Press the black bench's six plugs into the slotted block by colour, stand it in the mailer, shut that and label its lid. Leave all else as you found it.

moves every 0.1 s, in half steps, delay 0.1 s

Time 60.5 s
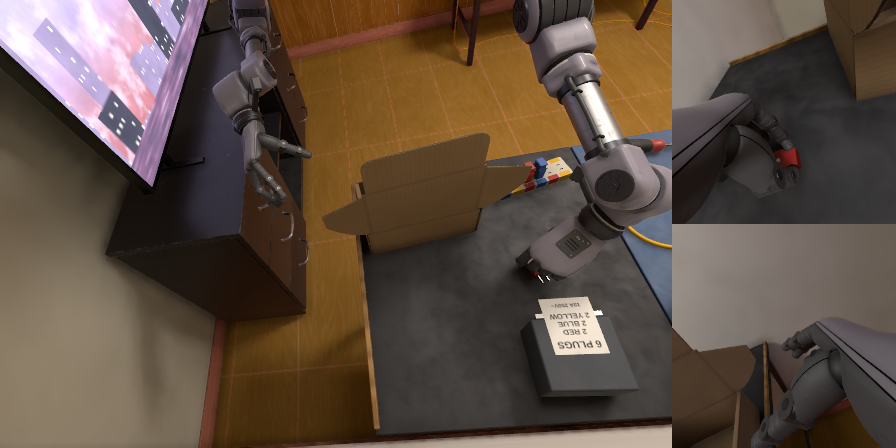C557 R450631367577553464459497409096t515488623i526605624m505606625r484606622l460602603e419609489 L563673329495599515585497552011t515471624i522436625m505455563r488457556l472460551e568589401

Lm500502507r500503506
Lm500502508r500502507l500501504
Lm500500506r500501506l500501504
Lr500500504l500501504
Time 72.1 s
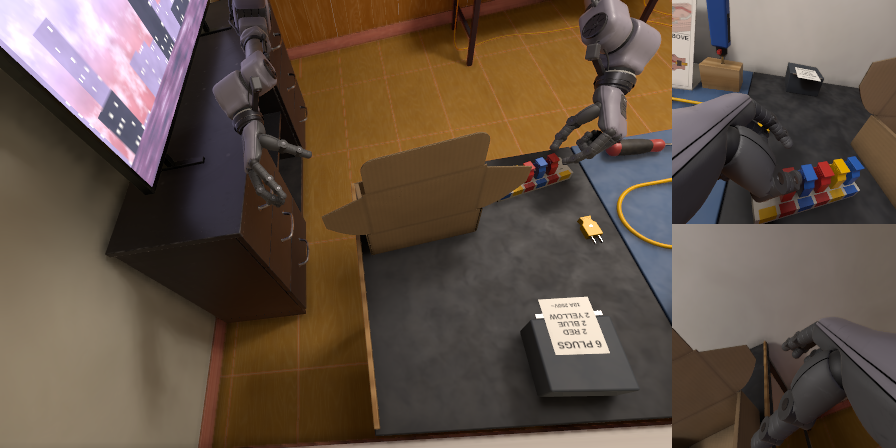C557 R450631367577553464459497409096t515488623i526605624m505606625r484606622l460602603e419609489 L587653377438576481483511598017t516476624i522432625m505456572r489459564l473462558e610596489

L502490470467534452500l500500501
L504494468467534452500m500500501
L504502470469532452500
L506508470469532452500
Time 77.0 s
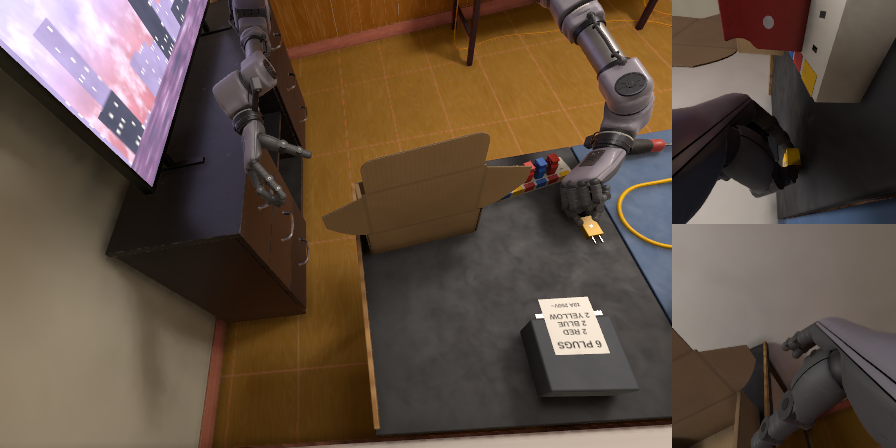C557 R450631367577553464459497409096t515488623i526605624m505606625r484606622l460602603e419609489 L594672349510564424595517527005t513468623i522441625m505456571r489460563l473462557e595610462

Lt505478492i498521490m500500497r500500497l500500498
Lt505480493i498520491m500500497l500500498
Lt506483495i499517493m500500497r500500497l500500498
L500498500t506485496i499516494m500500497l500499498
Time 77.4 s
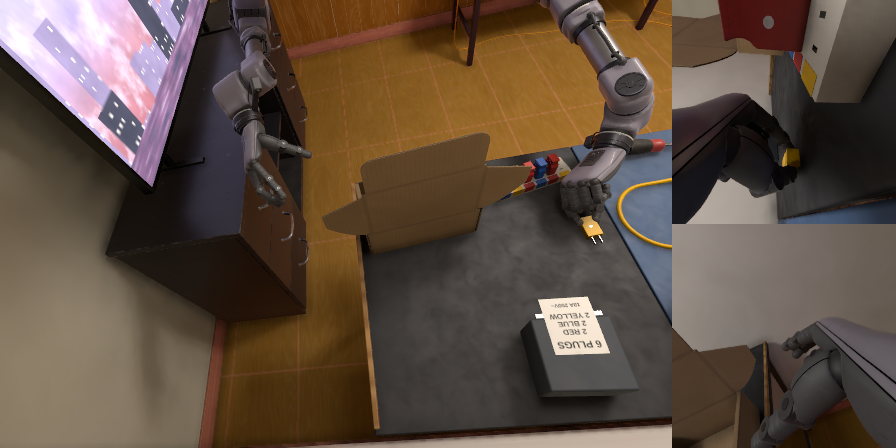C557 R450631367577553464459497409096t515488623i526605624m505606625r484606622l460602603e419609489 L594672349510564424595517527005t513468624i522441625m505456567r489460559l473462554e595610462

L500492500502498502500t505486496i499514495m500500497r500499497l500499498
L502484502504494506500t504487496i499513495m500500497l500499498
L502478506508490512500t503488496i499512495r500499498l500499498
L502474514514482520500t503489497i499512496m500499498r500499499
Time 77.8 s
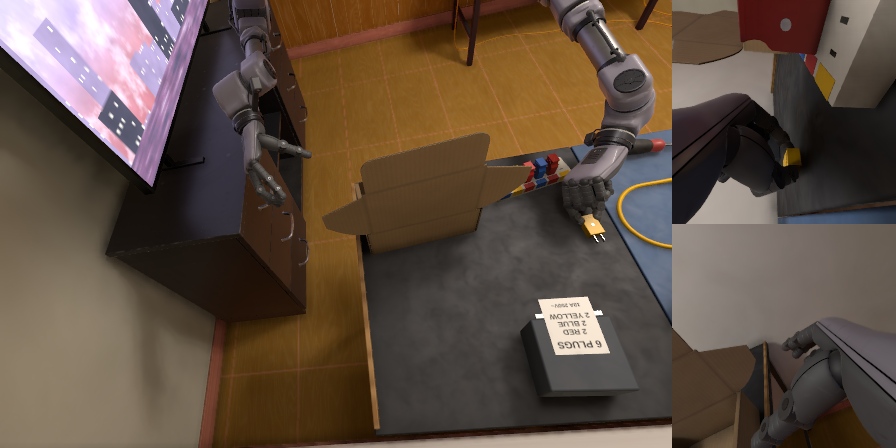C557 R450631367577553464459497409096t515488623i526605624m505606625r484606622l460602603e419609489 L594670350510567426593520531005t514469624i522440625m505456564r488459557l473461552e596609464

L502470518520472530500r500499499l500499499
L502470524525466538500t504486496i499513495r500498499
L504470528527462542500
L506472532527462542500
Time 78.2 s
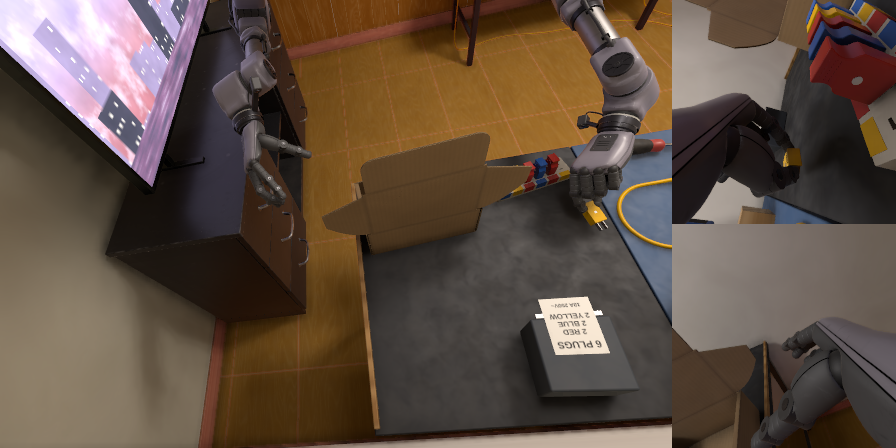C557 R450631367577553464459497409096t515488623i526605624m505606625r484606622l460602603e419609489 L594664355507580441577534554006t515469624i522441625m505455563r488457556l472460551e598608471

L504474536529460542500t503487496i499512495
L503476538529462542500
L503476538527460544500
L503478540527460544500t503485495i499514494
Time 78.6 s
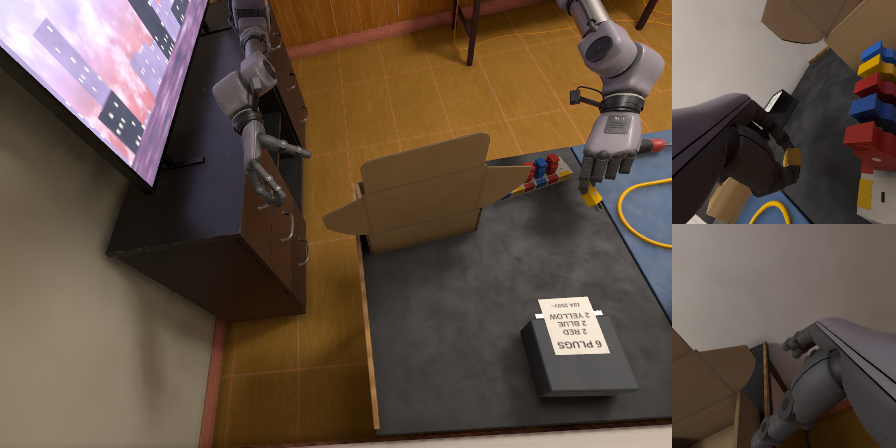C557 R450631367577553464459497409096t515488623i526605624m505606625r484606622l460602603e419609489 L595659364492591460542539582006t515469624i522440625m505455563r488457556l472460551e601605480

L503482540529460544500t503483495i499515494
L503484538529460542500i498516494
L503486538529460544500t504482494i499517493
L501490538527462544500
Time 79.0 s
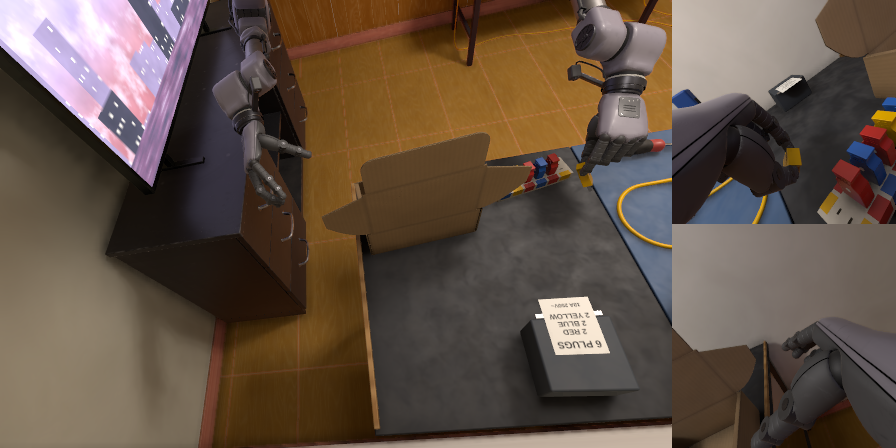C557 R450631367577553464459497409096t515488623i526605624m505606625r484606622l460602603e419609489 L595656372475593473511530595006t515468624i522440625m505455563r488457556l472460551e604601487

L501492538529460544500t504484495
L500494534529460542500i499516494
L500496530529462542500
L500500526525464540500t504485495i499515494
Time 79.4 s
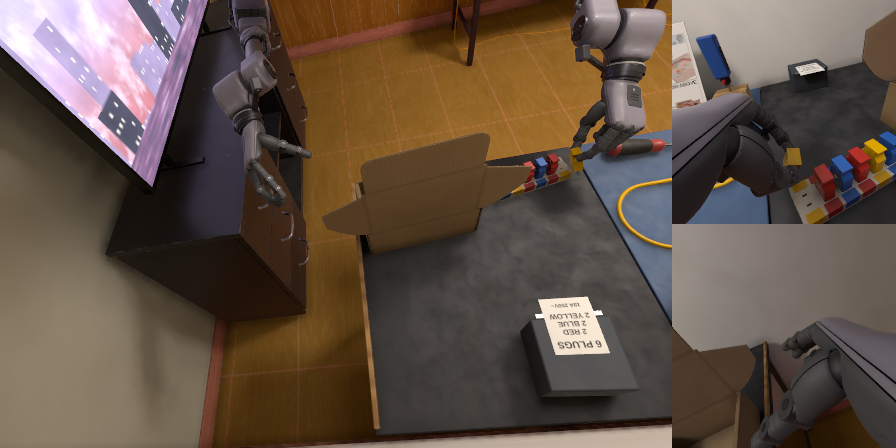C557 R450631367577553464459497409096t515488623i526605624m505606625r484606622l460602603e419609489 L594654380451585483474505596006t515468624i522440625m505455563r488457556l472460551e609596492

L500504524523466538500
L498508518520474528500t503486496
L498510510514482520500i499514495
L498510504508490510500
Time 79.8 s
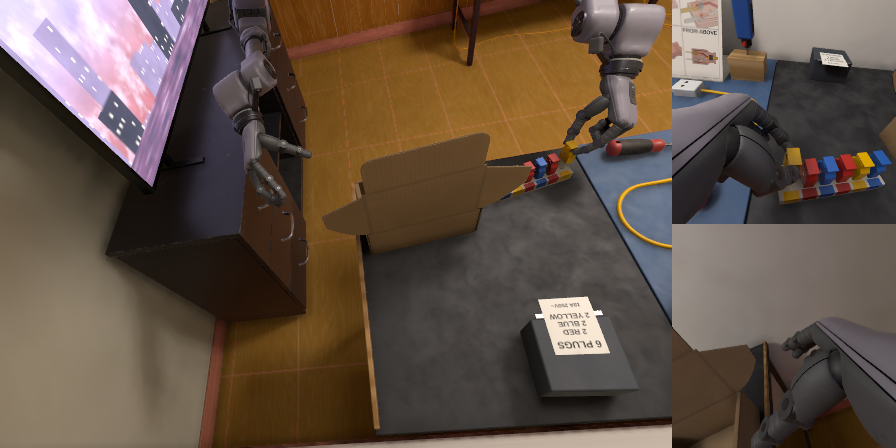C557 R450631367577553464459497409096t515488623i526605624m505606625r484606622l460602603e419609489 L593655383439578483460488591006t515469624i522440625m505455563r488457556l472460551e610594494

L500508502
hold
Lt503487496i499513495
hold
L500500500500500502500
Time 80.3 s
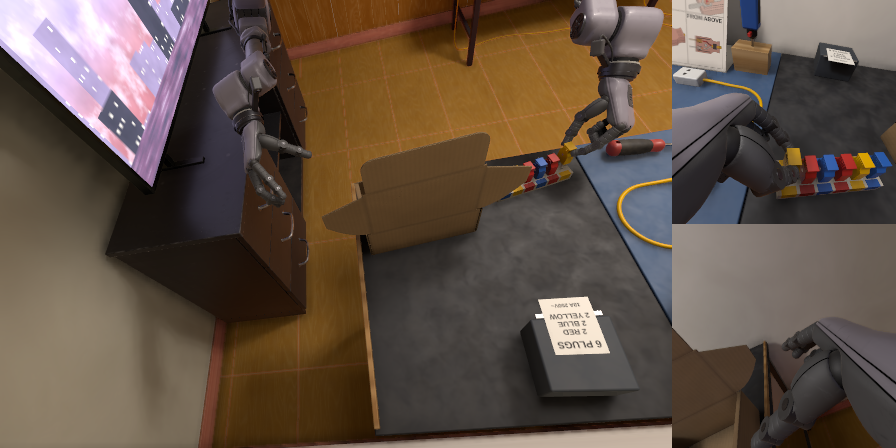C557 R450631367577553464459497409096t515488623i526605624m505606625r484606622l460602603e419609489 L593656384438577483458486590006t515469624i522440625m505455563r488457556l472460551e610595494

hold
L500500500500500500500
hold
hold
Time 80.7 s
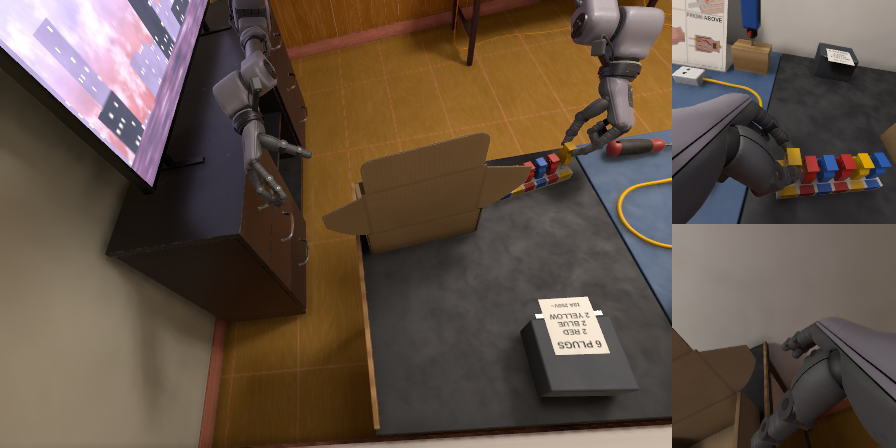C557 R450631367577553464459497409096t515488623i526605624m505606625r484606622l460602603e419609489 L593656384438577483458486590006t515469624i522440625m505455563r488457556l472460551e610595494

L500502500
L500506500
L500510500500502500500
L498512498
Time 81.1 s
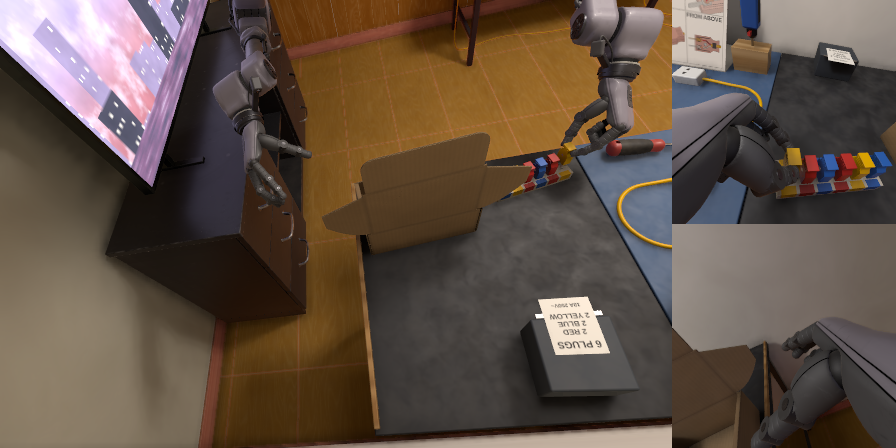C557 R450631367577553464459497409096t515488623i526605624m505606625r484606622l460602603e419609489 L593657384438577483459486590006t515469624i522440625m505455563r488457556l472460551e609595493

L500510498
L500508500
hold
hold
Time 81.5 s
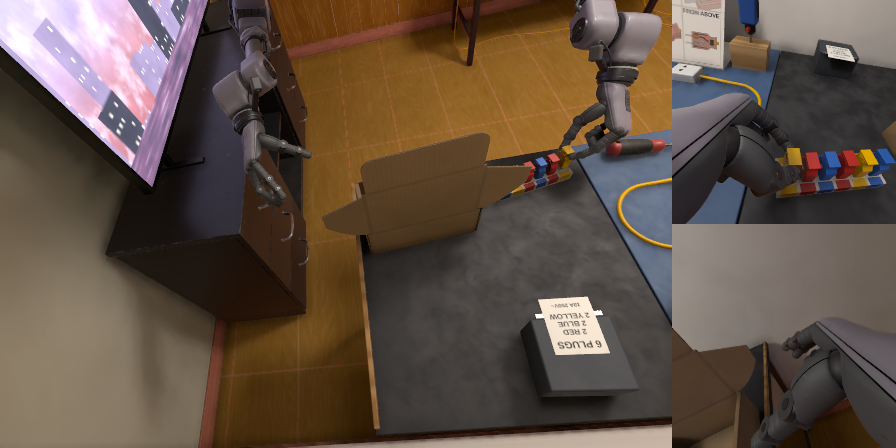C557 R450631367577553464459497409096t515488623i526605624m505606625r484606622l460602603e419609489 L593659384438577484459486590006t515469624i522440625m505455563r488457556l472460551e608596493

hold
L500502500
L500506500
L498510502498502500500
L498514504
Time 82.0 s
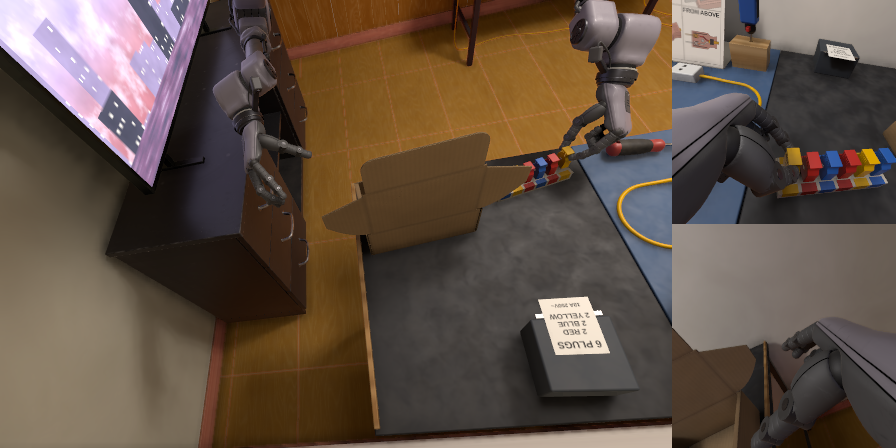C557 R450631367577553464459497409096t515488623i526605624m505606625r484606622l460602603e419609489 L593660384438576484460487590006t515469624i522440625m505455563r488457556l472460551e607597493

L498518504498502498500
L498518502498502498500
L498520506498502500500t503485496i499514495
L496520506498502500500t503484495
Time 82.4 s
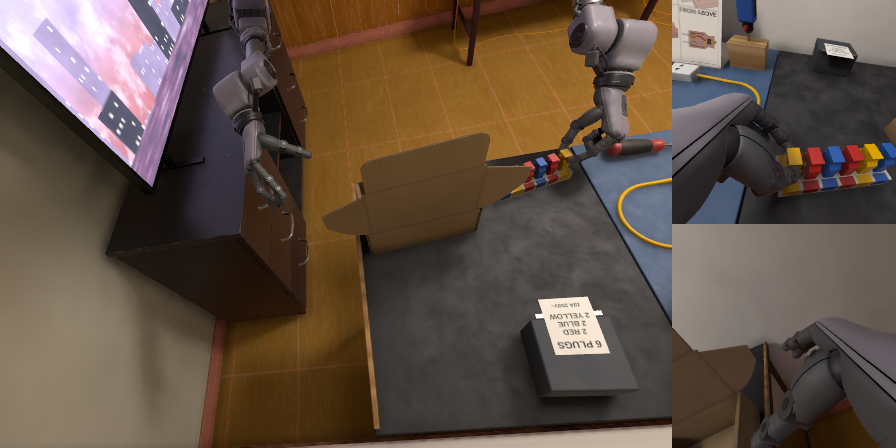C557 R450631367577553464459497409096t515488623i526605624m505606625r484606622l460602603e419609489 L593662384438576483461489591006t516469624i522441625m505455563r488457556l472460551e606598493

L496518506i499515494
L496520506t501484495
L496520508
Lt501481494i499516494
L496520508502500498500t501479493i499517493
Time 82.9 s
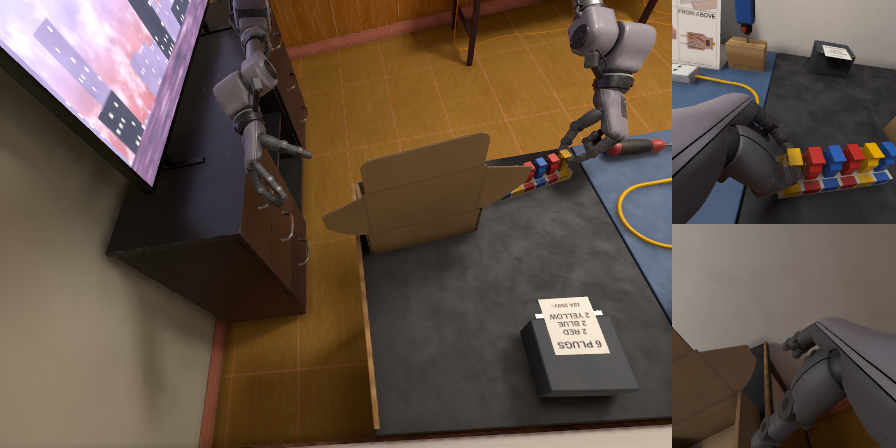C557 R450631367577553464459497409096t515488623i526605624m505606625r484606622l460602603e419609489 L593662383438576482462490592007t516470624i521442624m505455563r488457556l472460551e606598493

Lt501478493i498518493
hold
Lt501484495i499513495
Lt500494499i500504499
L496518508504498500500t500501500i500499500
L496516508
L496512506506498500500i500498500
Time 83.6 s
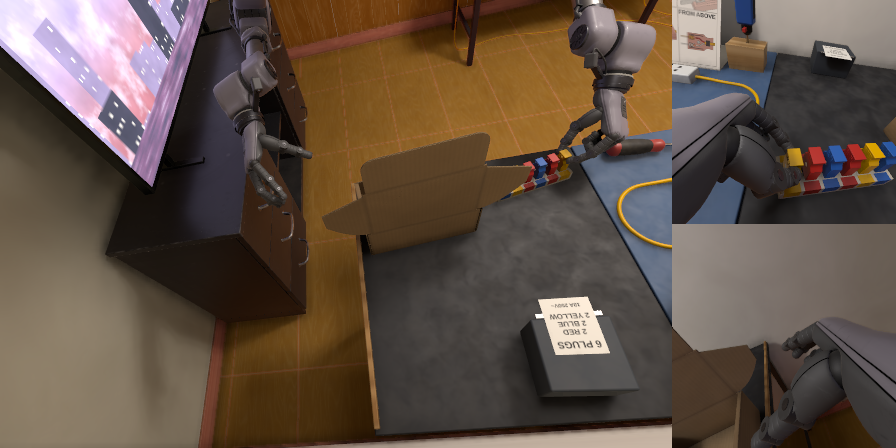C557 R450631367577553464459497409096t515488623i526605624m505606625r484606622l460602603e419609489 L593663383438576482461490592009t516472624i521442624m505455563r488457556l472460551e606598493

L496508506506498500500t500501500
L496504504506498500500t500503500i501496501
L496498502504498500500t499507500i501489501m500501503r500501503l500501502
L496492500504498500500t499510500i502483501m500501507r500503506l500501504
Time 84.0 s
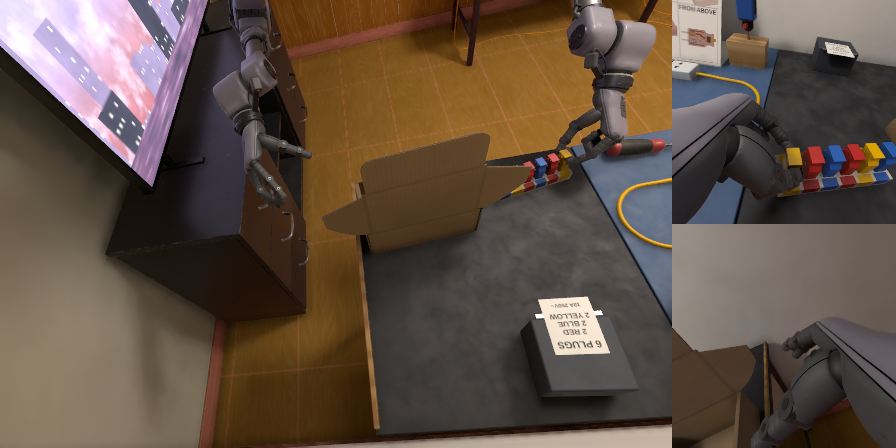C557 R450631367577553464459497409096t515488623i526605624m505606625r484606622l460602603e419609489 L593662384438577483460487591014t516475624i522437625m505456563r488457556l472460551e605599492

L496480498502498498500t499511500i502480500m500502507r500503506l500501504
L494472496500502494500t499511500i501487500m500500506r500502506l500501505
L480470496498508482500t500511500i501491500m500500505r500500505l500501504
L466468492498514472500t500511500i501493501l500501504
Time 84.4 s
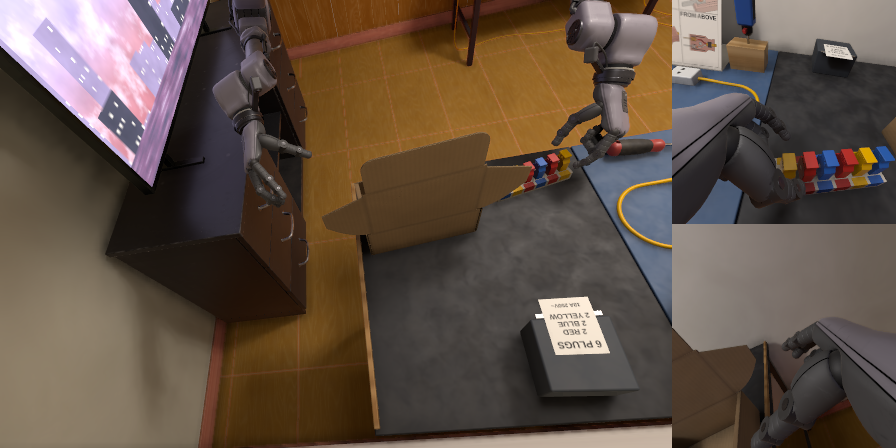C557 R450631367577553464459497409096t515488623i526605624m505606625r484606622l460602603e419609489 L591658383442580485461489591036t515489624i524418625m505457572r489460564l473462557e605598493

L446470485497518462500t500511500i501491501r500500502
L436474483495520454500t500511500i501490500
L432478483495520454500t500511500i501489500
L438484485499516460500t500511499i501490500
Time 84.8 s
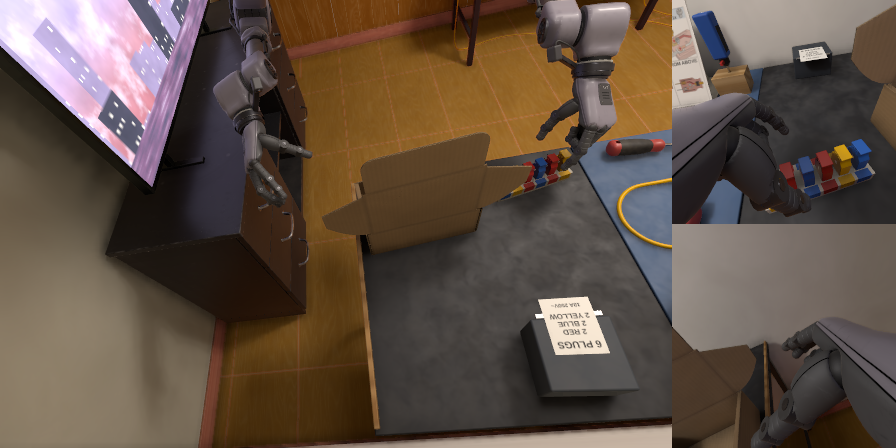C557 R449631367577553464459497409096t515488623i526605624m505606625r484606622l460602603e419609489 L578652380470595489474503596060t515505624i525403626m505457574r489460566l473462560e583611491

L458488489498512472500t500509498i501491499
L474492494498508482500t500506499i500494499m500500501
L490498498
L496500498500502498500
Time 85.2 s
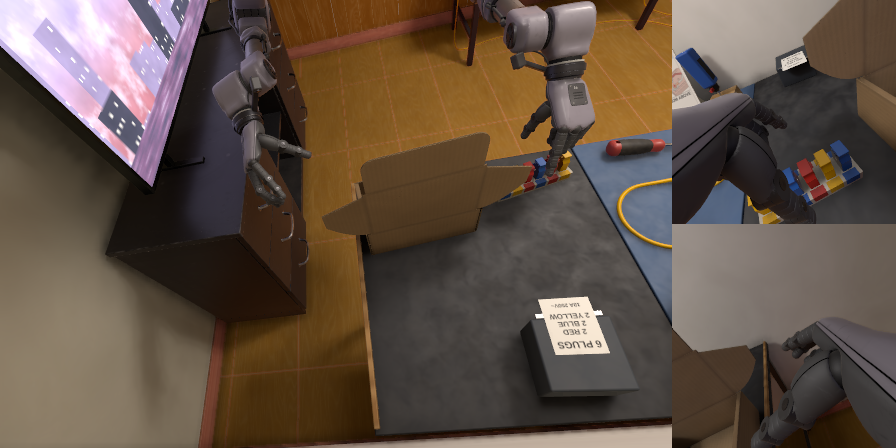C557 R450631367577553464459497409096t515488623i526605624m505606625r484606622l460602603e419609489 L574651379481597489479507597071t515512623i526396625m505457574r489460566l473462560e565616487

hold
hold
hold
hold
Lm500500504r500500501
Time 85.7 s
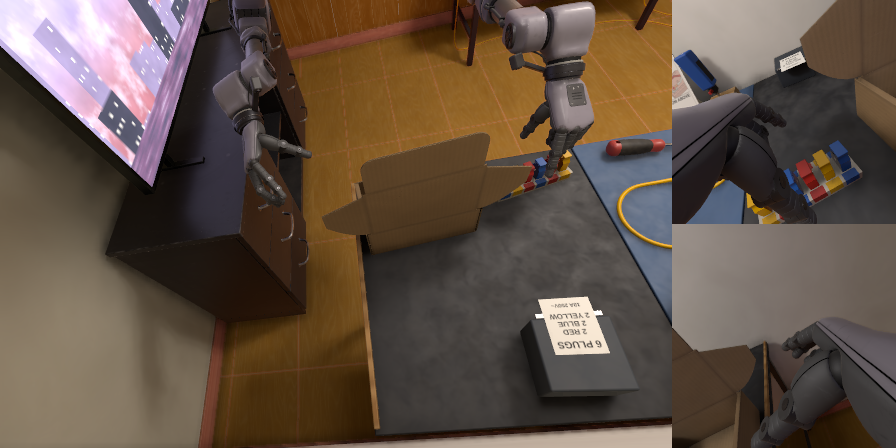C557 R450631367577553464459497409096t515488623i526605624m505606625r484606622l460602603e419609489 L574651379481597489479507598071t515512623i526395625m505457575r489460566l473462560e565616487

Lm500497520r500502513l500502505
Li500499500m500476541r500489539l500499526
Lm500445544r497453553l496475546
Lm500448529r495436540l489445540
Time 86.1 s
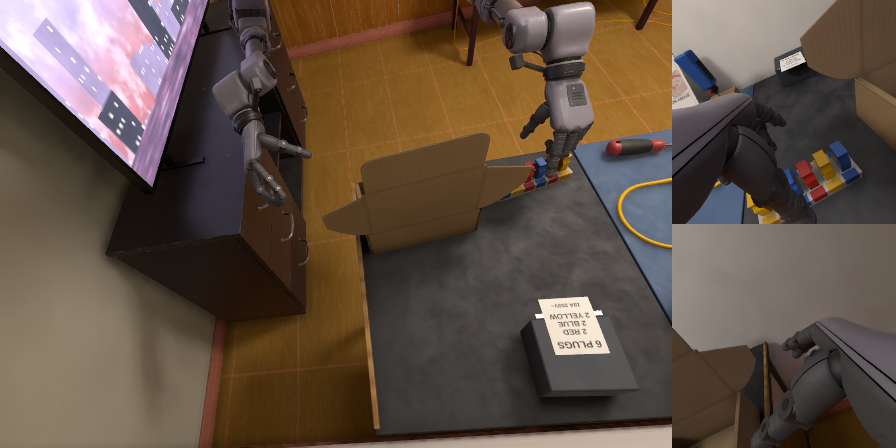C557 R450631367577553464459497409096t515488623i526605624m505606625r484606622l460602603e419609489 L574651379480597489479507598089t515512623i526395625m505421623r488435617l472452599e565616487

Lm500462509r496452516l488442518
Lm500482500r498478500
Lr499489498l496483494
Ll498492496
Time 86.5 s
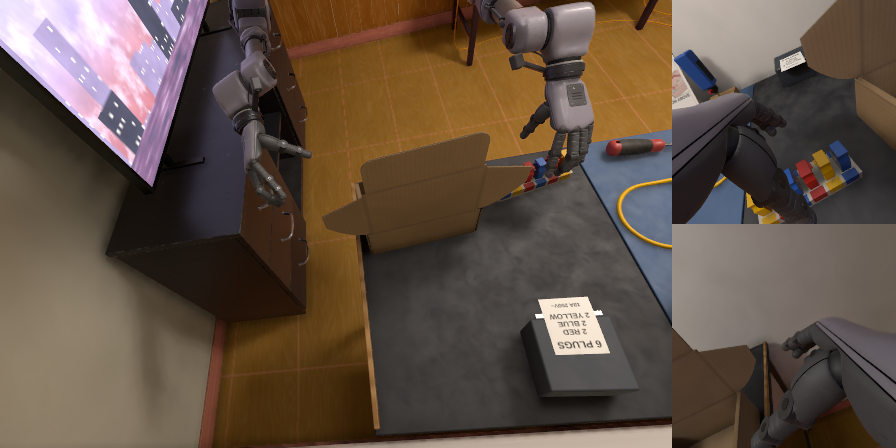C557 R450631367577553464459497409096t515488623i526605624m505606625r484606622l460602603e419609489 L574651379480597489479507598096t515512623i526396625m505394625r484398622l461403606e565616487

Lm500499500
Lr500499500
L500504500t500492502i500504501m500504500r500505500l500502501
L500512500t500488502i499507501m500507500r501508500l501505503
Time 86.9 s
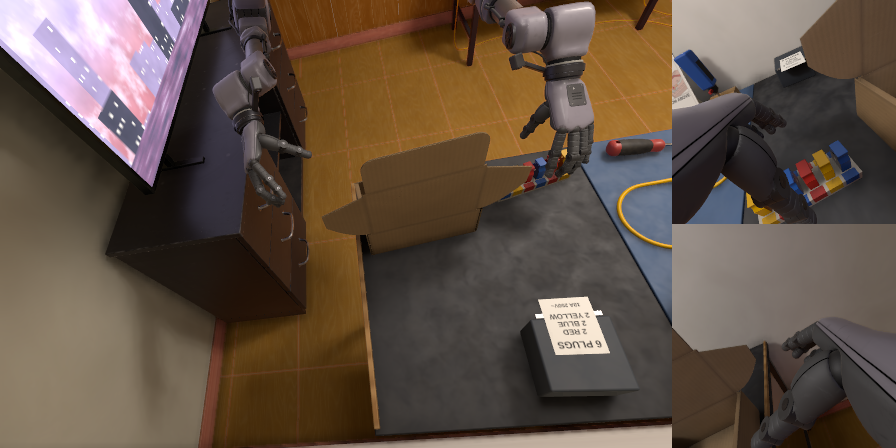C557 R450631367577553464459497409096t515488623i526605624m505606625r484606622l460602603e419609489 L574651379481597489479507598096t515509624i525399626m505396625r484397622l461399604e565616487

L500524500t500486501i499509500m500510500r501511500l502507504
L500536502t500489500i499506499m500511500r501510500l501507503
L500546502t500491499m500511500r501511500l501507503
L500554500500498498500t500497500i500504499m500511500r500505500l502507503
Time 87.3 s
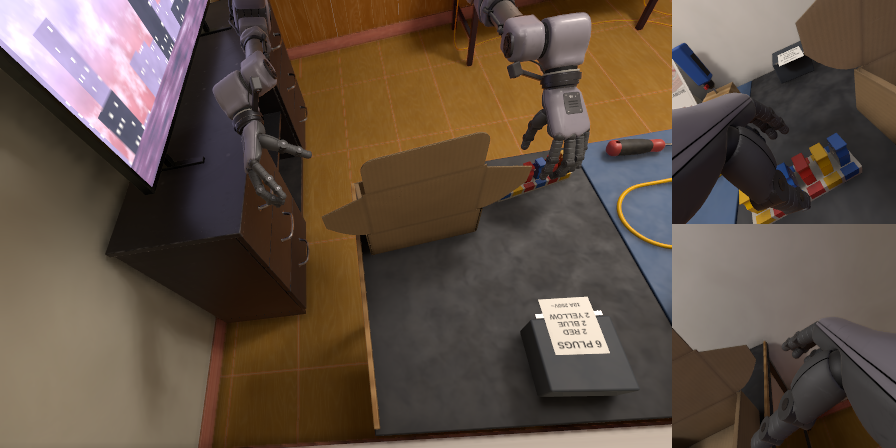C557 R450631367577553464459497409096t515488623i526605624m505606625r484606622l460602603e419609489 L574659379481597489479507598070t515494624i525408626m505409625r485410621l462408608e564616488

L500554500t500497500m500505500r500505500l502508502
L500552500i500504500m500504500r500504500l501502501
L500542500i500504500l500502500
L500534500t500495500i500502500l500501500
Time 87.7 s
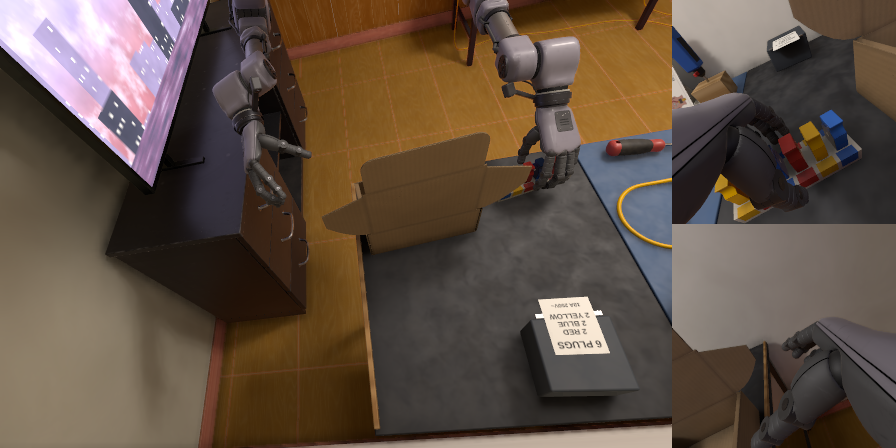C557 R450631367577553464459497409096t515488623i526605624m505606625r484606622l460602603e419609489 L574668379481598489478507597064t515492624i524413626m505414625r486414621l463412609e562616487

L500524500t500499500l500502500
L500514500t500499500i500501500l500499499
L500506498t500502500l499497499
hold
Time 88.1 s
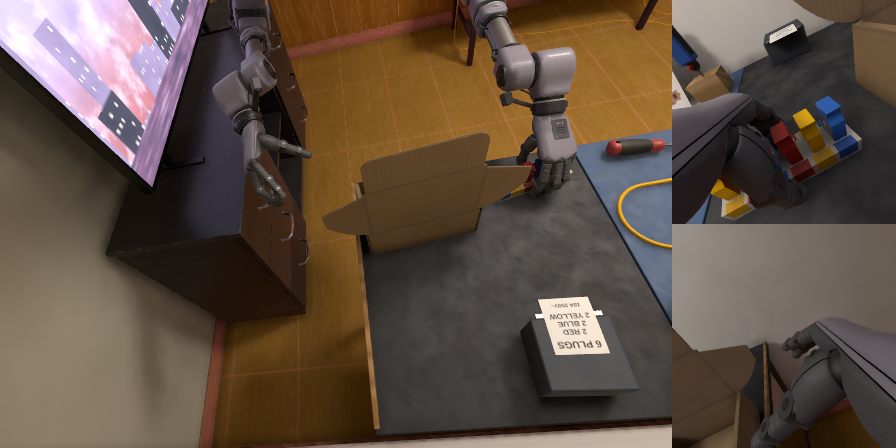C557 R450631367577553464459497409096t515488623i526605624m505606625r484606622l460602603e419609489 L574672379481598489478507597061t515491625i524414626m505415625r486415621l465418611e562616486

Lt500501500
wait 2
Lt500497500i500503500m500504500r500504500l499497498
Lt500495500i500505500m500505500r500505500l500499498
Lm500505500r500505500
Lt500496500i500505500m500505500r500505500
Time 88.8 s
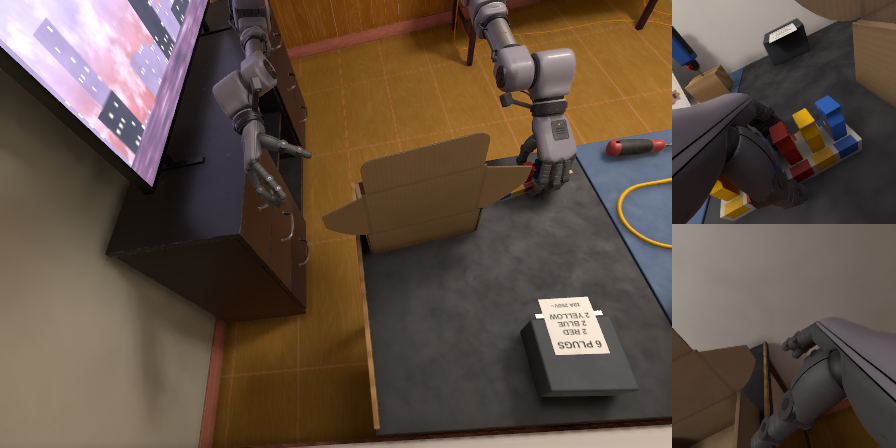C557 R450631367577553464459497409096t515488623i526605624m505606625r484606622l460602603e419609489 L574672379481598489478507597055t515488625i524418626m505419625r486418621l465418611e562616486

Lt500496500i500505500m500505500r500505500l500502499
Lt500496500i500505500m500505500r500505500l501505500
Lt500501500i500505500m500505500r500505500l501506500
Lt500497500i500502500m500501500r500505500l502507500
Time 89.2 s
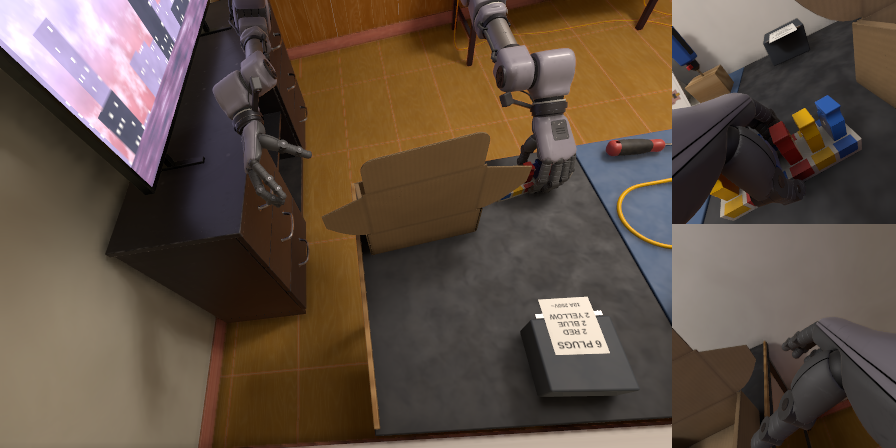C557 R450631367577553464459497409096t515488623i526605624m505606625r484606622l460602603e419609489 L574672379481598489478507597048t515486625i523423626m505424626r487424622l465421609e562616486

Lt501488498i500504499m500501499r500503500l501506500
Lt501480497i500507499m500502499
Lt501479497i499508499m500504499r500502500
Lt501480497i499510499m500506499
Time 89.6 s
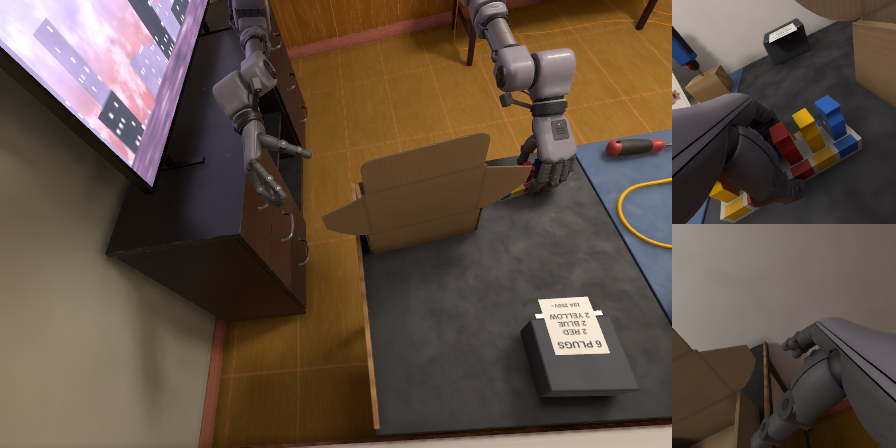C557 R450631367577553464459497409096t515488623i526605624m505606625r484606622l460602603e419609489 L574672379481598489478507597046t515484624i523423625m505424625r487426622l466427609e562616486

Li499511498r500503499
Lr500504499
hold
Lr500503500
L500496502
L500488500
L500478500
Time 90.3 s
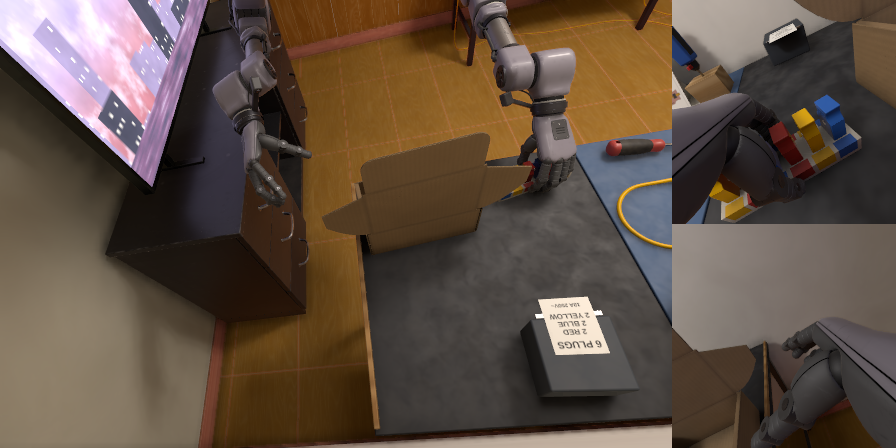C557 R450631367577553464459497409096t515488623i526605624m505606625r484606622l460602603e419609489 L574671379481598489478507597045t515484625i523424625m505425625r487426622l466427609e562616487

L502464496
L502452494500498500500
L500442490500496500500
L500436488500494500500
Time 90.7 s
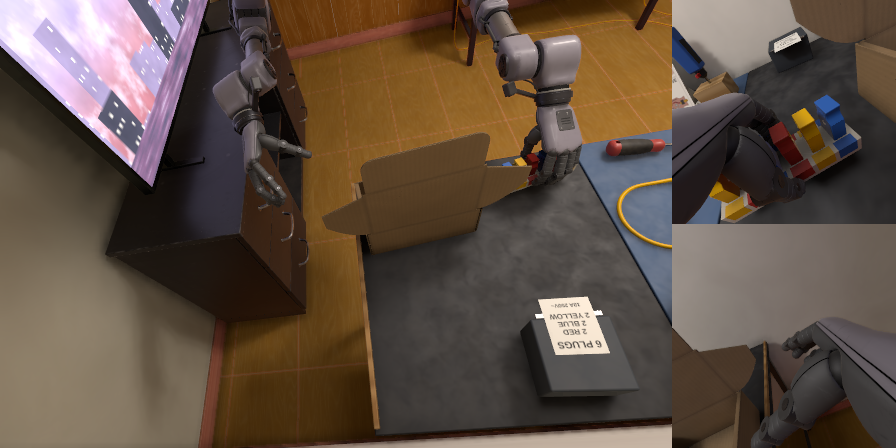C557 R450631367577553464459497409096t515488623i526605624m505606625r484606622l460602603e419609489 L574662378481598489477507597045t515484625i523424625m505425625r487426622l466427609e562616486

L500434484500494500500
L502432482500494502500
L502434482500494500500
L502442484500496500500
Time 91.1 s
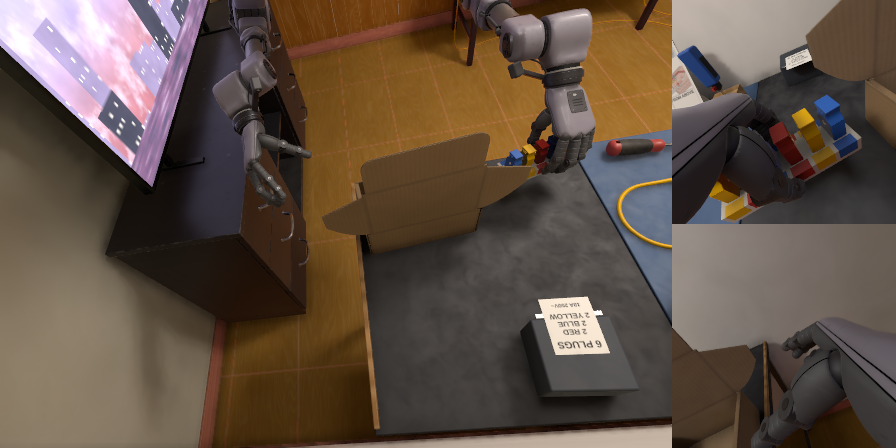C557 R450631367577553464459497409096t515488623i526605624m505606625r484606622l460602603e419609489 L574648374482598488472507596045t515484625i523424625m505425625r487426622l466427609e562617482

L498456488500496500500
L500470492t500480496
L500482496
hold
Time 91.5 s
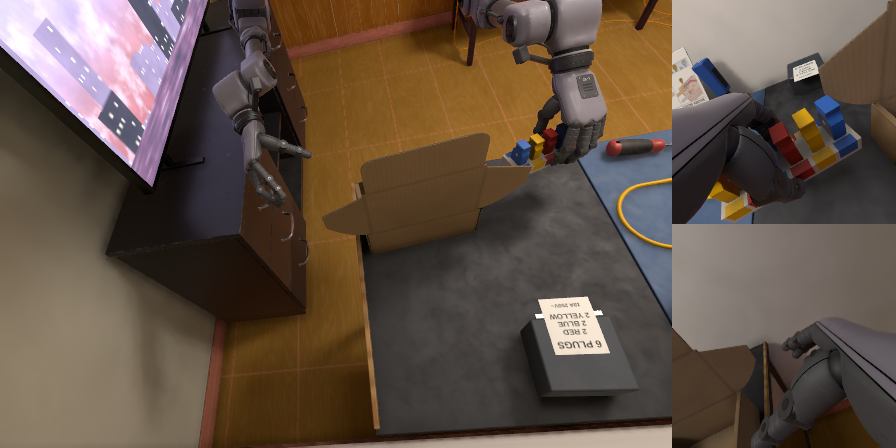C557 R450631367577553464459497409096t515488623i526605624m505606625r484606622l460602603e419609489 L574642373482598488471507595045t515484625i523424625m505425625r487426622l466427609e561618479

hold
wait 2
B499500499
B496493493
L500500500 B491480481
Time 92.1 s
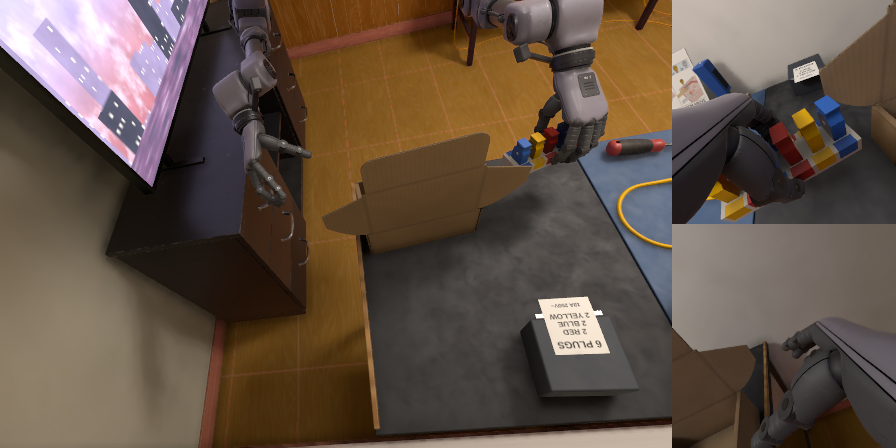C557 R449631367577553464459497409096t515488623i526605624m505606625r484606622l460602603e418609490 L574641373482598488471507595045t515485625i523424625m505425625r487426622l466427609e561618479

B484466466
B478455455
B474448449
B472445446
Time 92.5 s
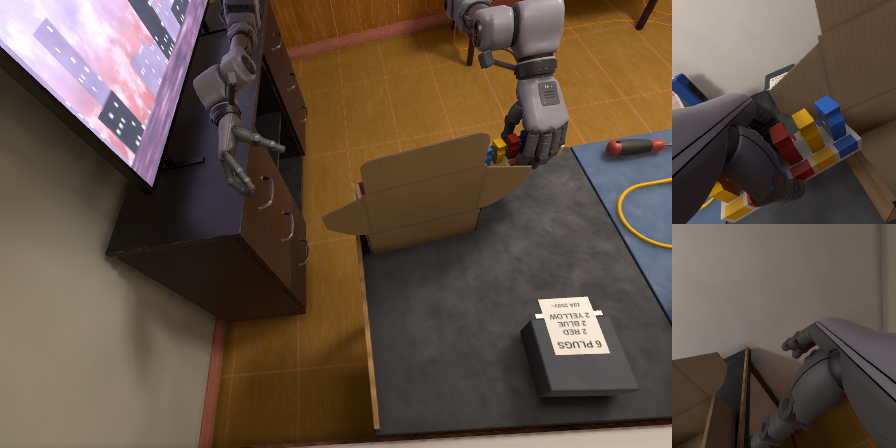C557 R424631379573553456450497413096t515488623i526605624m505606625r484606622l460602603e403609507 L549641372481598490481507598045t515485625i523424625m505425625r487426622l466427609e544618479

B474449449
B478456456
B484467467
B491481481
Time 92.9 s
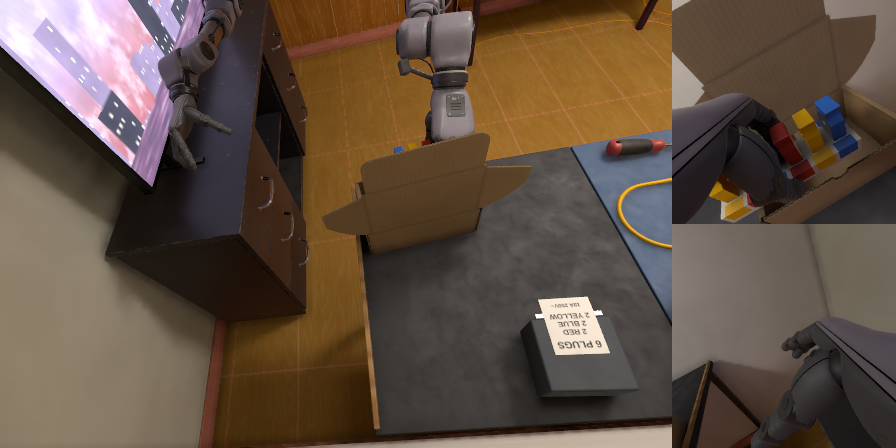C557 R390631401566553447439497421096t515488623i526605624m505606625r484606622l460602603e389609528 L513642376480598492495507600045t515485625i523424625m505425625r487426622l466427609e525618482

hold
hold
hold
hold
